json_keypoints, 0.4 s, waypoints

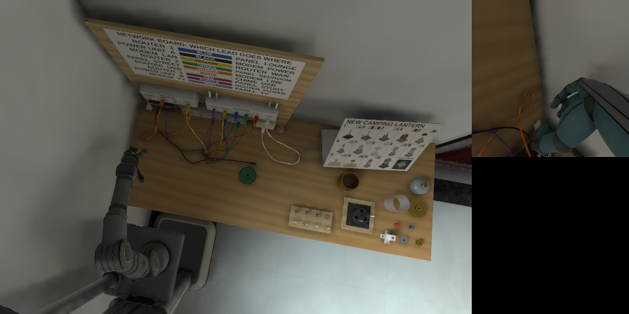R 512 148 155, 68 -32 -66, 3 92 -40, 17, tips 14 19 91, 14 60 91, 6 36 62. Base. Camera 323 -300 1356, 19 2 -98, 18 -98 1
{"arm": {"points": [430.5, 185.6, 234.5, 511.4, 130.9, 162.4, 512.6, 164.4, 147.7], "thumb": [13.7, 18.8, 90.8], "index": [13.9, 59.7, 91.5], "middle": [5.6, 36.3, 62.0]}, "base": [0.0, 0.0, 0.000]}

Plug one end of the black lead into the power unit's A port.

{"arm": {"points": [487.7, 185.9, 237.3, 568.1, 130.1, 165.4, 569.7, 163.7, 150.6], "thumb": [13.6, 18.3, 90.7], "index": [14.3, 59.8, 91.1], "middle": [5.7, 36.3, 62.1]}, "base": [0.0, 0.2, 0.000]}
